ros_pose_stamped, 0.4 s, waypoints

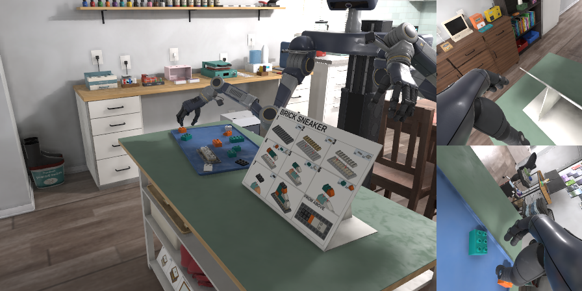R 504 -524 76, 11 -34 -93, 97 -16 17, 44, tips 15 17 124, 23 77 125, 6 76 125, -10 41 66, -21 40 59. L 441 368 316, 33 -17 -93, -56 -83 -5, 96, tips 15 12 123, 21 -106 124, 4 -106 125, -13 -107 122, -28 -104 102. Base. Camera 1365 814 569, -58 -73 -36, -78 62 -1
right_pose: {position: {x: 0.5038, y: -0.5242, z: 0.0757}, orientation: {x: 0.759, y: 0.625, z: -0.069, w: 0.169}}
right_gripper: {position: 0.0437}
right_thumb: {thumb_x: 0.0149, thumb_y: 0.0174, thumb_z: 0.1243}
right_index: {index_x: 0.0235, index_y: 0.0765, index_z: 0.1252}
right_middle: {middle_x: 0.0063, middle_y: 0.0755, middle_z: 0.1251}
right_ring: {ring_x: -0.0096, ring_y: 0.0406, ring_z: 0.0656}
right_little: {little_x: -0.0211, little_y: 0.0395, little_z: 0.0590}
left_pose: {position: {x: 0.4407, y: 0.3682, z: 0.3157}, orientation: {x: 0.938, y: -0.289, z: 0.189, w: 0.034}}
left_gripper: {position: 0.0960}
left_thumb: {thumb_x: 0.0150, thumb_y: 0.0120, thumb_z: 0.1231}
left_index: {index_x: 0.0211, index_y: -0.1056, index_z: 0.1242}
left_middle: {middle_x: 0.0040, middle_y: -0.1062, middle_z: 0.1253}
left_ring: {ring_x: -0.0126, ring_y: -0.1069, ring_z: 0.1215}
left_little: {little_x: -0.0282, little_y: -0.1044, little_z: 0.1022}
base: {forward: 0.0000, left: 0.0000, turn_left: 0.000}

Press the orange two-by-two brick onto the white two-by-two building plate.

right_pose: {position: {x: 0.4852, y: -0.6000, z: 0.0495}, orientation: {x: 0.734, y: 0.657, z: -0.128, w: 0.117}}
right_gripper: {position: 0.0346}
right_thumb: {thumb_x: 0.0149, thumb_y: 0.0238, thumb_z: 0.1243}
right_index: {index_x: 0.0235, index_y: 0.0719, index_z: 0.1252}
right_middle: {middle_x: 0.0063, middle_y: 0.0710, middle_z: 0.1250}
right_ring: {ring_x: -0.0096, ring_y: 0.0407, ring_z: 0.0649}
right_little: {little_x: -0.0209, little_y: 0.0396, little_z: 0.0591}
left_pose: {position: {x: 0.4407, y: 0.3675, z: 0.3158}, orientation: {x: 0.938, y: -0.289, z: 0.189, w: 0.034}}
base: {forward: 0.0000, left: 0.0001, turn_left: 0.000}
